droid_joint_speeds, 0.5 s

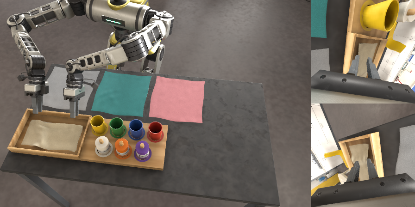R joints 80 48 -83 105 52 -62 -40, 574 -170 72, 65 15 -74, -72 -18 -67, 23. L joints 111 1 -119 92 68 -71 21, 534 -8 70, 65 15 -74, 72 17 67, 23. Torso joints 303. Base. Camera 952 533 1003, -53 -20 -82, -36 93 0

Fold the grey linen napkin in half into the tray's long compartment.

[0.25, -0.08, 0.10, 0.03, 0.54, -0.56, -0.05, 0.67, 0.12, 0.23, 0.27, 0.11, 0.50, -0.10, -0.41, 0.67, 0.000, 0.000, 0.000, 0.000]
